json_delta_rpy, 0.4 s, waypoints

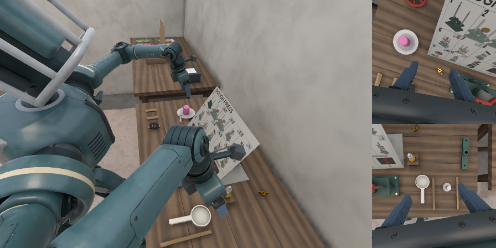R 400 -266 325, 35 -3 -94, 16 -98 9, 92. L 498 296 270, 32 1 -95, 9 -100 2, 62. Base. Camera 260 -451 749, 24 70 -67, 96 -27 5

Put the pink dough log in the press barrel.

{"right": {"position": {"x": 0.1, "y": -0.1, "z": -0.1}}, "left": {"position": {"x": 39.3, "y": 109.7, "z": -117.0}, "rotation": {"roll": 1.2, "pitch": -1.4, "yaw": 13.7}}, "base": {"forward": 0.0, "left": -0.1, "turn_left": 0.0}}
